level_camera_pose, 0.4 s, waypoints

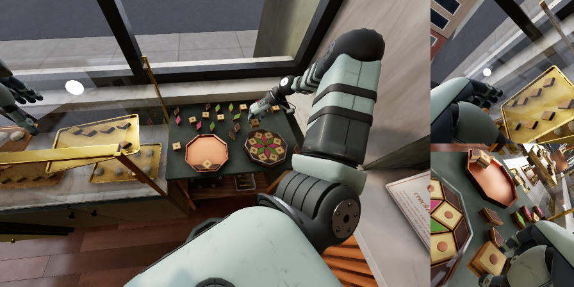R 184 557 468, 0 100 1, -99 0 -14, 18, tips 13 18 104, 13 60 106, 6 37 57, -9 34 51. L -353 223 209, 0 100 0, 50 0 -87, 81, tips 13 10 103, 18 -89 104, 3 -89 105, -11 -90 102. Base. Head -30 58. Camera 616, 0 85 53, 100 0 0
R546639367500600501401500486018t500500500i500500500m500500500r500500500 L412556302500600500550500413081t500500500i500500500m500500500r500500500 B500500500 E500500

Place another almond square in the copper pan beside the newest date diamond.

R517639339500600501401500490003t500505499i501494499
